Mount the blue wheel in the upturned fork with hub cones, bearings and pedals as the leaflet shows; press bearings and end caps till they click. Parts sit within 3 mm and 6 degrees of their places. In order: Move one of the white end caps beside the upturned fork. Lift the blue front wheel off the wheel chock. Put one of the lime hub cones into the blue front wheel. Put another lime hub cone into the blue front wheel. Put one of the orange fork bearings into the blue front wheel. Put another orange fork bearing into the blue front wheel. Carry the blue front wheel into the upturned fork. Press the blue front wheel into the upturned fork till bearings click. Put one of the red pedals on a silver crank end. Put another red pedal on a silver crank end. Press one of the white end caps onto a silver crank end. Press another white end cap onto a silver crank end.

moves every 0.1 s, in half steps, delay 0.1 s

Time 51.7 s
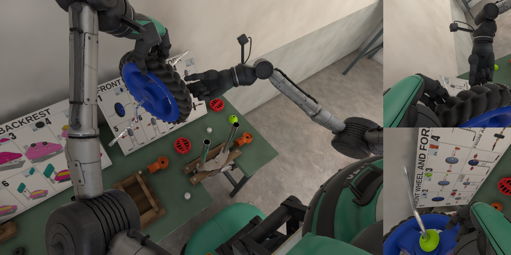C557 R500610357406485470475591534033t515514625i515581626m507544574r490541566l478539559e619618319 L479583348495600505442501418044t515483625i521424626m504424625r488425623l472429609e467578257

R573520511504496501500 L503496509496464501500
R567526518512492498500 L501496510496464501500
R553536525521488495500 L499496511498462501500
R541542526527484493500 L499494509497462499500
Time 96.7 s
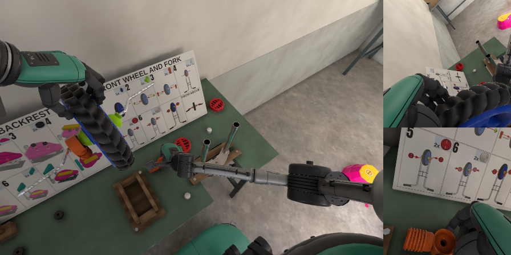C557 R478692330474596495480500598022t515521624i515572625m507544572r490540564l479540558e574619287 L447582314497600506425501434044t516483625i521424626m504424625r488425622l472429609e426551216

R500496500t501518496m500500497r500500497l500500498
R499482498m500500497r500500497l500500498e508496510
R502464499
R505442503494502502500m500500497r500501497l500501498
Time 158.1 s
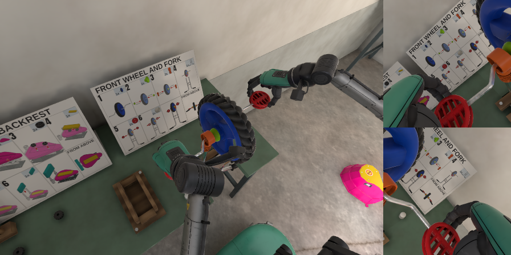C557 R563634366499600505422496562059t515509624i523583625m506585625r490543556l478542551e656604308 L495630303497600503548504412061t516493624i524417625m507416625r490457556l478458550e499601197

R478492480522500514500 L528510509522500514500
R480492479527498518500 L528512508527500518500
R482490479532498519500 L527514506532500519500
R490488482532498521500 L520516504534500520500
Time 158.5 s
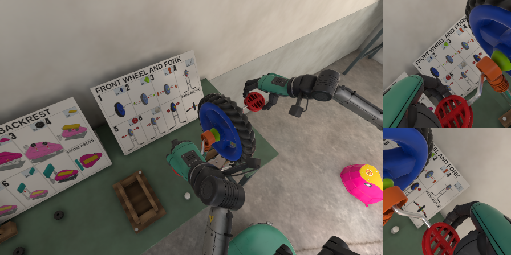C557 R558632362487597522423477559059t515509624i523583625m506585625r490543556l478542551e658607303 L500632306486597520546524415061t516493624i524418625m507416625r490457556l478458550e502605193

R495490485532498521500 L511516501532500521500
R500492487532498521500 L508516499532500521500
R500492487534498520500t500523497m500488499 L506516500535500522500
R502492487534500520500 L503518501535500522500e544524466
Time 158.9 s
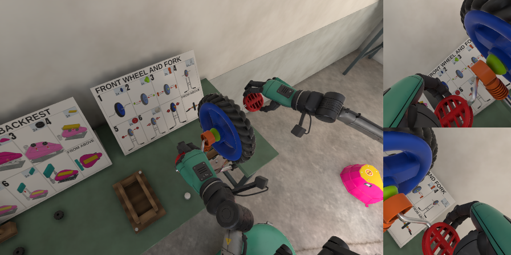C557 R557629360471584546429449548059t515509624i523583625m506585625r490543556l478542551e665614292 L503635307470584545540554426061t515493624i524418625m507416625r490457556l478458550e511611183

R504494488533500523500 L501518502532500521500
R506496487533498523500 L498516501532500521500
R506498487532498521500 L496516501535500522500
R506498487532500521500 L497516503533500523500e552526497
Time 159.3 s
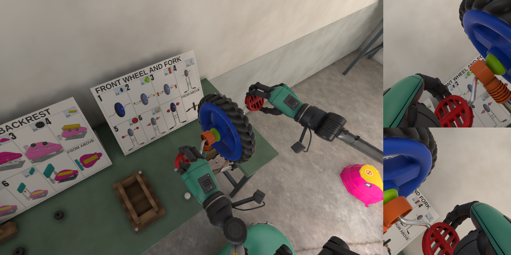C557 R557627358459568561437430535059t515510624i524583625m506585626r490543556l478542551e666619280 L502638308460569561531573439061t516493624i524418625m507416625r490457556l478458550e519615179

R507498489534500520500 L497518505532500521500e524514509
R506500487534500520500 L494516506532500521500e497504522
R506502487532500521500 L494512508535500522500
R508504487532498521500 L494510508535500522500
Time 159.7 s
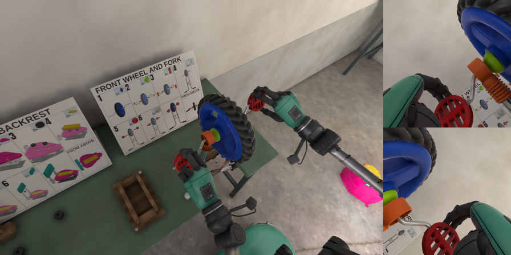C557 R559626356451544575449415517059t515509624i524583625m506585626r490543556l478542551e656625259 L501641309450546574518589457061t516493624i524418625m507416625r490457556l478458550e526619180

R508504487533498523500e445500462 L497510509534500520500
R508504487533500523500e464500487 L495508510532500521500
R509504489532500521500e482500508 L495508510532500521500
R508504493529500518500e494502521 L495506510527502518500
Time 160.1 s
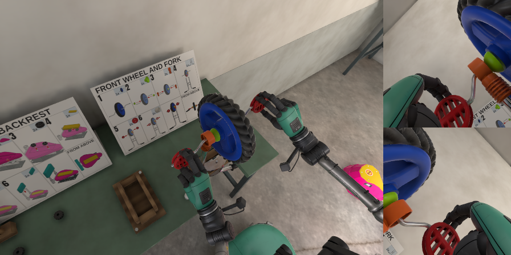C557 R560626353445517582464407496059t515509624i524583625m506585626r490543556l478542551e644625249 L500642311445518582503598481061t516493624i524418625m507416625r490457556l478458550e523619190

R507502496522500514500e500502525 L496504508522502514500
R505502496516500511500e503502520 L496504506516500509500
R503500497511500507500 L497502503510498505500
R501500497505500503500
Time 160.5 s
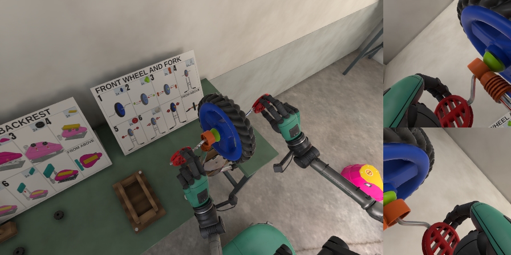C557 R562626352444499583473405481059t515509624i524583625m506585626r490543556l478542551e643626254 L499642313445500584493600496061t516493624i524418625m507416625r490457556l478458550e524620201

L500500500501500502500
hold
R500498500 L500498500
Rt501517498i499491500m500491499 Lt501482499i498508499m500508499
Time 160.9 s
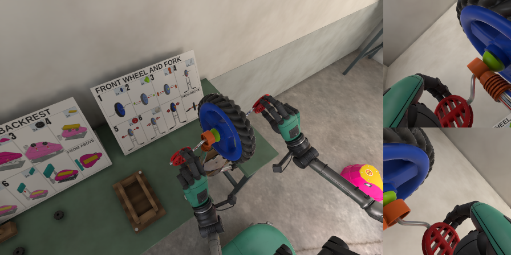C557 R562626352444498583474406480059t515509624i524583625m506585626r490543556l478542551e643626254 L499642313445499584492600496061t516493624i524418625m507416625r490457556l478458550e525620203

Rt500506500i500497500m500497500e509498508 Lt500494500i499503500m500503500
R502498499t500499500i500501500m500501500 L501500497500498500500t500501500i500499500m500499500
R507498489i500502500m500502500e524500502 L507500489t500501500m500499500
R515500476t499499500i500502500m500503500e534500493 L514500478500500500500t500501500i500498500m500498500
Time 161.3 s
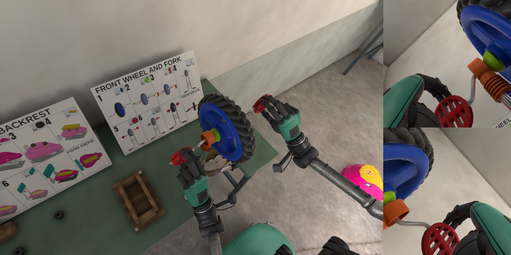C557 R562626352444498583474405480063t516507624i524584625m506585626r490543556l478542551e644626255 L499642313444499583492600496064t516495624i524417625m506415625r490457556l478458550e525619203

R522500465t499499500i500503500m500503500e543498483 L522500465t500502500i500497500m500498500
R526500459t500495500i500506500m500505500r500499501l500499501e544496479 L526500459t500505500i500493500m500494500r500501501l500501501
R522502465t500490500i500511500m500510500r500499502e536496482 L521500463t500510500i500488500m500489500r500501502l501503503
R515502476t500490500i500510500m500509499r500498506l501498505e525496487 L515498476t500507500i500489500m500490500r500502506l500501504
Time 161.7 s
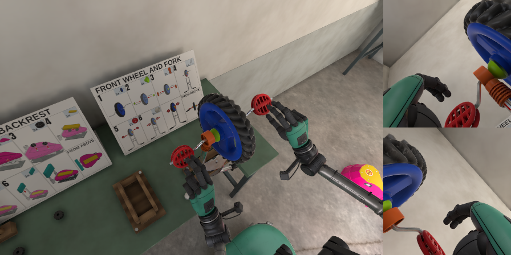C557 R567626345444498583474406480070t515504624i524589625m507590626r490542556l478541551e653625252 L504642306444499583492600496072t516498624i524412625m506411625r490457556l478459551e525620197

R507502489r500499504l501499504e513498496 L507500489r500501504l501502504
R501500497t500498500l501498504 Lr500503504l501501505
Rr500498503l500499505 Lr500501505l501501504
Rr500498503 Ll500500503
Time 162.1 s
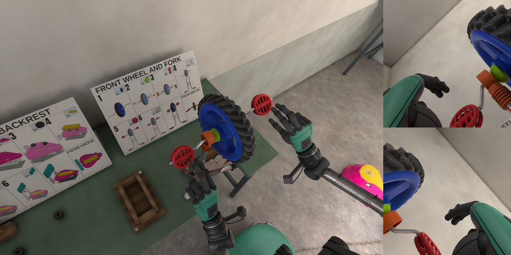C557 R568626343444498583474406480086t515496624i524597625m507598625r490541561l479539556e656625251 L505642303445499583492600496087t515504624i524402625m507403625r490460562l479461556e525620193

R502498499r500499503 L501498497499500498500t500497500i500502500m500503500r500499504l500500502
R509496495492500496500r500500502e523496494 L501494489492500494500t500491500i500508500m500508500
R516492490484500491500e546490487 L502488480484500491500t500488500i500512500m500512500
R524488484476500485500r500501502e565482480 L503478472478500486500t499488500i500511500m500512500
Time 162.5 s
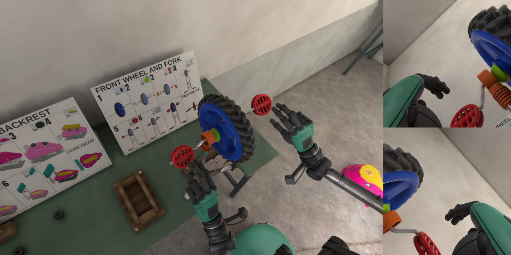C557 R569626342444503583472405484086t515496624i524597625m507598625r490539565l478539560e658624250 L505642302445504583495600492076t516499625i524407626m506408625r490460566l479461559e525620191

R529486480470500480500e568476471 L505472465473500482500t499489500i500511500m500512500
R529484480468500479500 L506472462470500480500t500489500i500512500m500512500
R528484482468500479500 L504472463470500480500t500490500i500511500m500507500
R523484488468500479500 L503472465470500480500t500492500i500505500m500505500
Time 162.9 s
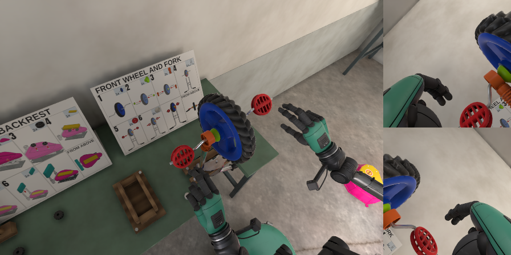C557 R575624338446528580458409504086t515496624i524597625m507598625r490540566l478539560e671620245 L507638295447528580508596473047t515485625i524422626m506423626r490460566l479461559e522616174

R523486492468500479500 L502472468470500480500t500498500i500503500m500503500
R520486497468500479500 L498472475470500480500t500501500m500501500
R519486500468500479500 L492472484470500480500t500496499i500505499m500503499r500500499
R516486505468500479500 L490472489470500480500t500498500i500501500m500501500r499500500
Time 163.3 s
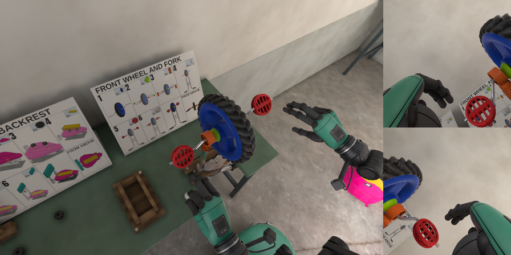C557 R580622337453554570444420524086t515496624i524597625m507598625r490540566l478539560e678616241 L507633288453552571522585452040t515481625i524427626m506426625r490460566l479461559e522609161

R515486506468500479500 L488474489470500480500t500494499i500503499m500504499r500500499
R515486508468502479500 L488474489470500480500t500501500i500498500m500500501r500500501
R515486508468502479500e504504549 L488474489468500479500t500501500i500499500m500499500r501500500
R513486508468500479500e505504564 L490476489468500479500r500500501
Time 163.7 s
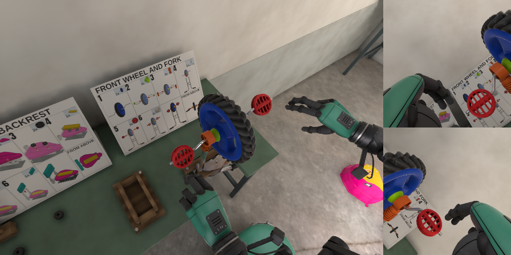C557 R584620337463575555434438541086t515496624i524597625m507598625r490540566l478539560e680616246 L505628285462572558533569436034t515477624i524429625m506429625r490460566l479461559e516604158

R513488508468500479500 L488476489468500479500
R514488510467500477500 L488476489468500479500
R514488510467500477500 L490476489468500479500
R514488510468500479500 L488476489468500479500r500500499
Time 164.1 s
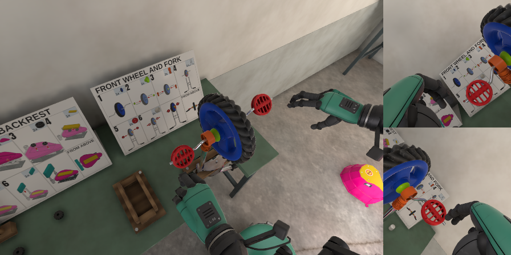C557 R587618338476591535425460553086t515496624i524597625m507598625r490540566l478539560e679617260 L503623282474588539542547422036t515479624i524428625m506427625r490460567l479461559e503594161

R514490510468500479500 L488476489470500479500
R514490510468500479500 L488476489470500479500
R513488508468502479500 L488478489468500479500
R511490507473502484500 L488478489468500479500
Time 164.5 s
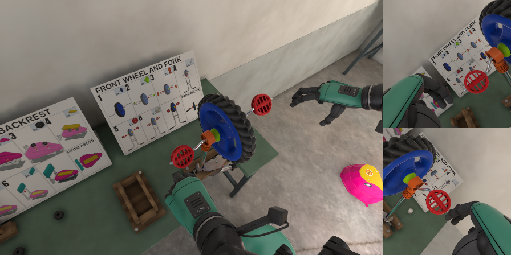C557 R591616339491599513421485559086t515496624i524597625m507598625r490540566l478539560e675616277 L500619279489598519547522415037t515479624i524428625m506427625r490460566l479461559e495587166

R508494506481500487500 L490486491470500480500
L495526497480500485500
L499572504489498491500
R502498499500500500500 L502600506
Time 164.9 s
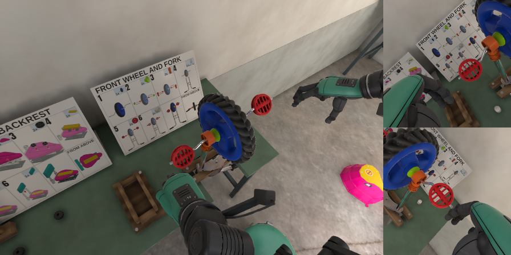C557 R592616340499600502420498561086t515496624i524597625m507598625r490540566l478539560e671614287 L499621278501600501549500413037t515479624i524428625m506427625r490460566l479461559e493587173

L504604505497500499500
L504604507e520530502
L504602511498502501500
L506602517498504501500
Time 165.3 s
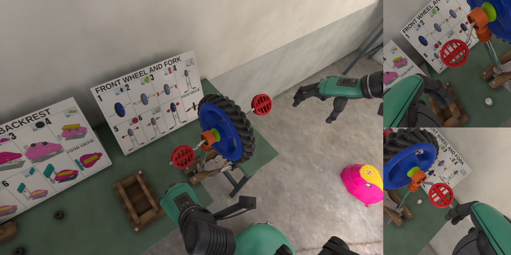C557 R593615340499600502420498561086t515496624i524597625m507598625r490540566l478539560e671614287 L500643279502600498549497413037t515479624i524428625m506427625r490460566l479461559e497594173

L508602523500506500500
L510598530503510501500
L511594540503512501500
L511588551503514501500
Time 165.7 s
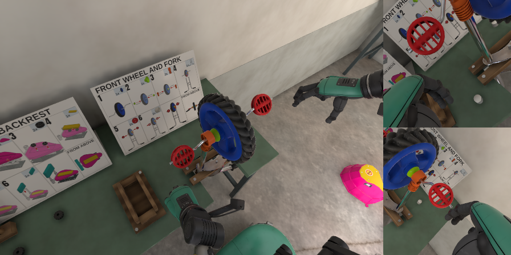C557 R593615340499600502420498561086t515496624i524597625m507598625r490540566l478539560e671614287 L502664284502600497543497410037t515479624i524428625m506427625r490460566l479461559e502602178

L511580558503514503500
L511560551505514503500
L508540537505512503500
L503518520
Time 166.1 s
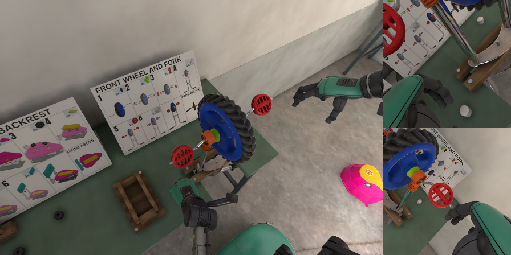C557 R593615340499600502420498561086t515496624i524597625m507598625r490540566l478539560e671614287 L504680295501600499534498406037t515479624i524428625m506427625r490460566l479461559e508610189

hold
hold
hold
L500512506
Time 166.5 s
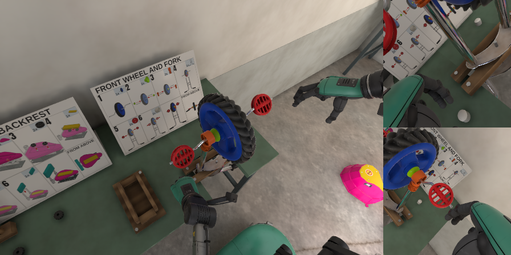C557 R593615340499600502420498561086t515496624i524597625m507598625r490540566l478539560e671614287 L504681297500600500533500405037t515479624i524428625m506427625r490460566l479461559e509611192

L499524511
L500532513
L497536509503500501500
L499538504
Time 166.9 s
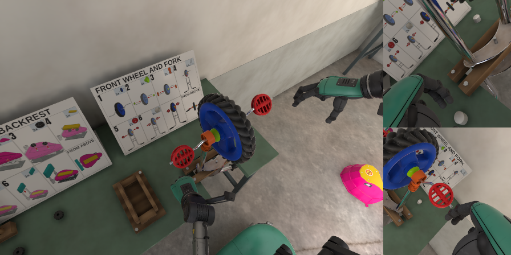C557 R593615340499600502420498561086t515496624i524597625m507598625r490540566l478539560e671614287 L504686299500600500533500405037t515479624i524428625m506427625r490460566l479461559e510612194

L500536500
L500528500
L500520500
hold
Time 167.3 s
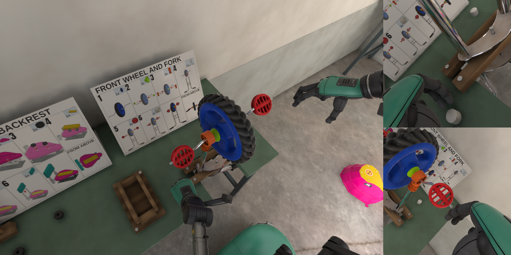C557 R593615340499600502420498561086t515496624i524597625m507598625r490540566l478539560e671614287 L504694299500600501533501405037t515479624i524428625m506427625r490460566l479461559e513614197

hold
L500500500
hold
Lt500498500i500502500m500503500
Lt500495500i500504500m500505500
Li500504500
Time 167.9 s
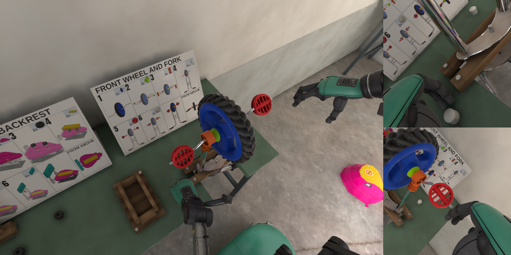C557 R593615340499600502420498561086t515496624i524597625m507598625r490540566l478539560e671614287 L504694299500600501533501405035t515478624i524429625m506428625r490460566l479461559e514614197

Lt500496500i500504500m500505500
Lt500496500i500504500m500505500
Li500504500m500505500
Lt500496500i500504500m500505500
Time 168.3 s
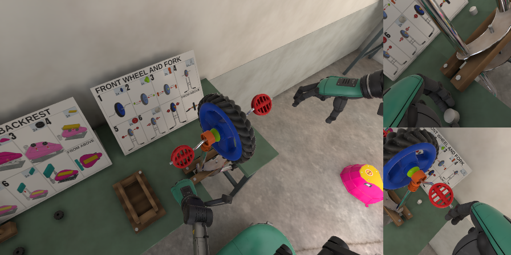C557 R593615340499600502420498561086t515496624i524597625m507598625r490540566l478539560e671614287 L504694299500600501533501405023t515473624i524434625m506435625r490460566l479461559e514614197

Lt500496500i500504500m500505500
Lt500496500i500504500m500505500
Lt500501500i500505500m500501500
Li500505500m500499500
